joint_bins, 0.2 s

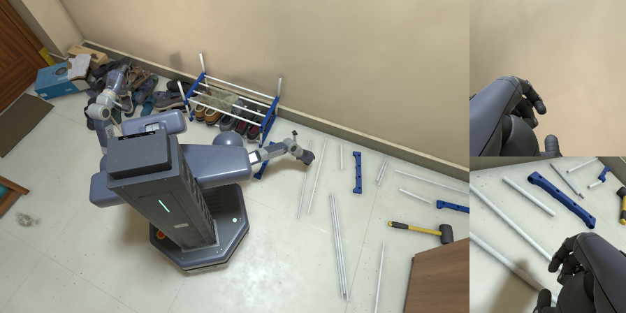R joints 34 23 47 60 -39 -45 46, 248 -661 101, 9 -1 -100, -31 -95 -1, 13, tips 17 27 106, 18 67 107, 6 43 75, -10 40 66, -21 39 59. L joints 37 48 -24 113 55 -59 -7, 560 170 679, 74 -40 -54, -48 26 -84, 17, tips 17 -24 106, 17 -70 108, 6 -43 74, -10 -41 66, -21 -39 60. Torso joints 19. Base. Camera -450 -185 1586, 48 -4 -88, -18 -98 -5

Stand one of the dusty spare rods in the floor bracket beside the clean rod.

139 126 131 114 110 134 144 34 128 128 128 128 128 128 128 128 128 128 128 128 128 128 128 128 128 128 128 128 128 128 46 128 128 128 128 128 128 128 128 128 128 128 128 128 128 128 128 128 128 128
